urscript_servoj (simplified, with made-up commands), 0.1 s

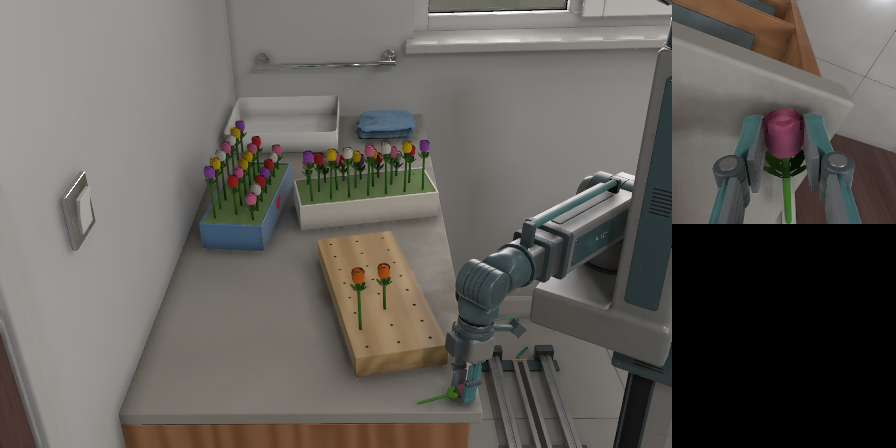R joints -80 95 28 28 -2 -90 22, 153 524 21, 6 9 -99, -85 53 0, 25. Torso joints 687. Base. Camera -293 1513 983, 51 -70 -49, -82 -58 -3
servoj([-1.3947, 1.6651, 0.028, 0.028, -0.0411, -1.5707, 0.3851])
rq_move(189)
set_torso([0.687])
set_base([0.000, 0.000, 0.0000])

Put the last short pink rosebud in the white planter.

servoj([-1.3960, 1.7099, 0.028, 0.028, -0.0412, -1.6153, 0.3845])
rq_move(196)
set_base([0.000, 0.000, 0.0002])
